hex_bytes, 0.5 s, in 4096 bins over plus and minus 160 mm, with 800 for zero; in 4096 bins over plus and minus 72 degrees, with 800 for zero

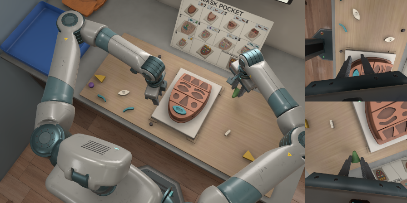R 288 1172 544, 1 100 0, -48 0 88, 34. L -66 1133 502, 1 100 0, 29 0 96, 37. Base. Camera 1264, -7 92 39, 100 8 0

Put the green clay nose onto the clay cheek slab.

B1F86561C7FE805CC5C6FE3796DA587F780462BAFD800800800
